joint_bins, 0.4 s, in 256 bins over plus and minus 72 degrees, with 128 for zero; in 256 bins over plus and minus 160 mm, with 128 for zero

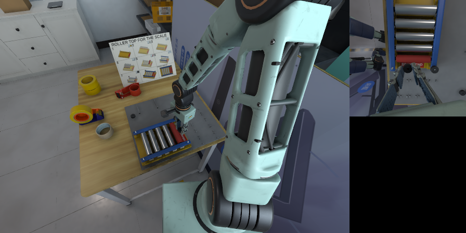R joints 9 26 24 132 -24 25 -92, 376 79 113, 1 1 -100, 81 59 2, 26. Torso joints 327. Camera -7 131 734, 59 -3 -80, -6 -100 0

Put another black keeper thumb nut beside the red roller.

147 123 141 143 115 122 84 41 128
